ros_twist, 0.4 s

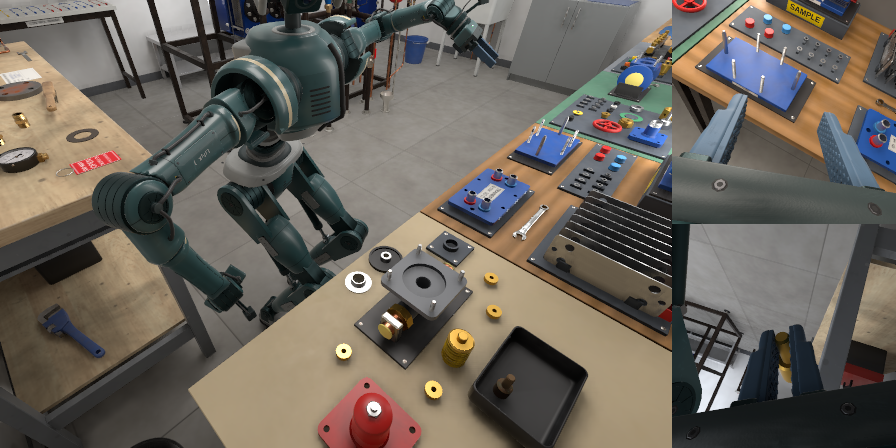R -17 -369 594, -54 47 -69, -16 -87 -47, 11. L 464 381 1047, 84 1 -55, 0 -100 -1, 60. Base. Camera 503 -777 1354, -31 67 -67, 90 43 1

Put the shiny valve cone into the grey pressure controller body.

right_twist: {linear: {x: 0.107, y: 0.062, z: 0.223}, angular: {x: 0.40, y: -0.09, z: -0.36}}
right_gripper: {position: 0.000}
left_twist: {linear: {x: 0.000, y: 0.000, z: 0.000}, angular: {x: 0.00, y: 0.00, z: 0.00}}
left_gripper: {position: 0.060}
cmd_vel: {linear: {x: 0.000, y: 0.000}, angular: {z: 0.000}}
